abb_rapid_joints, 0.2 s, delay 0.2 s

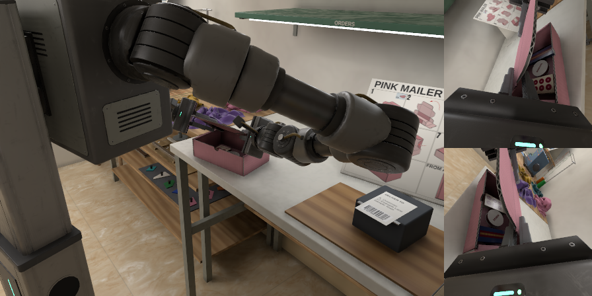R joints 56 48 -100 114 11 -11 -6, 503 -78 110, 49 82 -30, 53 0 85, 7. L joints 47 45 -85 113 1 -12 -8, 503 56 110, 47 -83 -30, -53 1 -85, 18. Torso joints 759. Base. Camera -289 -658 526, 69 59 -42, 64 -77 -2
T_ROB_R: MoveAbsJ [56.1,47.6,-99.5,114.4,10.7,-11.4,-6.0], vmax, fine, tool0;
T_ROB_R: g_MoveTo 7.3;
T_ROB_L: MoveAbsJ [47.3,44.9,-85.1,113.4,0.6,-11.8,-8.3], vmax, fine, tool0;
T_ROB_L: g_MoveTo 17.9;
Set_torso [758.6];
Set_base [0.0,0.0,0.0];

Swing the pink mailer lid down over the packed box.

T_ROB_R: MoveAbsJ [56.0,47.5,-99.6,114.1,10.7,-11.1,-5.7], vmax, fine, tool0;
T_ROB_R: g_MoveTo 0.0;
T_ROB_L: MoveAbsJ [49.2,53.5,-85.9,118.2,-1.0,-9.2,-4.2], vmax, fine, tool0;
T_ROB_L: g_MoveTo 13.9;
Set_base [-0.1,0.0,0.0];
